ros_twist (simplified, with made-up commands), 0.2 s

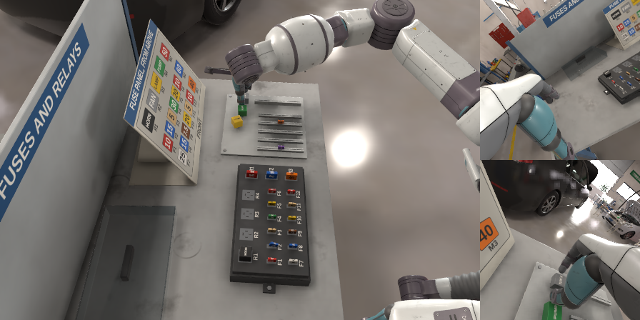R 752 -569 44, -1 -5 -100, -17 -98 5, 23, tips 22 28 153, 22 89 155, 8 54 93. L 502 247 288, 0 0 -100, -100 0 0, 119, tips 22 14 152, 30 -130 154, 6 -130 154. Camera 740 411 905, 1 -63 -77, -100 -4 1

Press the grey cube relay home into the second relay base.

right_twist: {linear: {x: 0.000, y: 0.003, z: -0.010}, angular: {x: 0.00, y: 0.00, z: 0.00}}
right_gripper: {position: 0.023}
right_thumb: {thumb_x: 0.000, thumb_y: 0.000, thumb_z: 0.000}
right_index: {index_x: 0.000, index_y: 0.000, index_z: 0.000}
right_middle: {middle_x: 0.000, middle_y: 0.000, middle_z: 0.000}
left_twist: {linear: {x: 0.000, y: 0.000, z: 0.000}, angular: {x: 0.00, y: 0.00, z: 0.00}}
left_gripper: {position: 0.119}
left_thumb: {thumb_x: 0.000, thumb_y: 0.000, thumb_z: 0.000}
left_index: {index_x: 0.000, index_y: 0.000, index_z: 0.000}
left_middle: {middle_x: 0.000, middle_y: 0.000, middle_z: 0.000}
